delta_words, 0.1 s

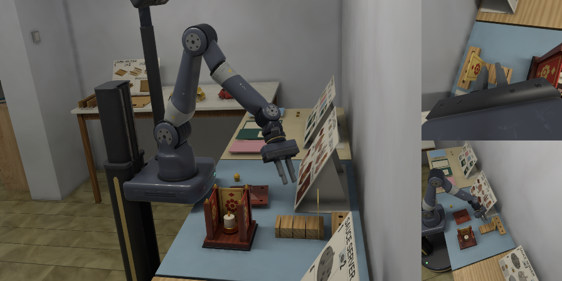R 188 589 1219, 19 77 -62, -96 1 -27, 18. Base. Camera 777, -3 34 94, 100 10 0

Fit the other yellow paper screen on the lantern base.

R right 28 down 4 near 2 cw 9 B500500500
